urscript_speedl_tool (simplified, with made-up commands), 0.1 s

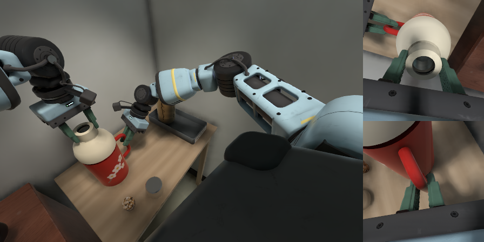R -230 460 358, -48 76 -44, -68 0 74, 14. L -280 308 276, 0 100 0, -48 0 -88, 52. Base. Camera 567, 0 70 72, 100 0 0

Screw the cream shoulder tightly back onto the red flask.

right: speedl(in_tool([0.000, 0.000, 0.000, 0.00, 0.00, 0.00]), a=5)
right: rq_move(255)
left: speedl(in_tool([0.000, 0.000, 0.000, 0.00, -0.01, 1.91]), a=5)
left: rq_move(164)
set_base([0.000, 0.000, 0.00])
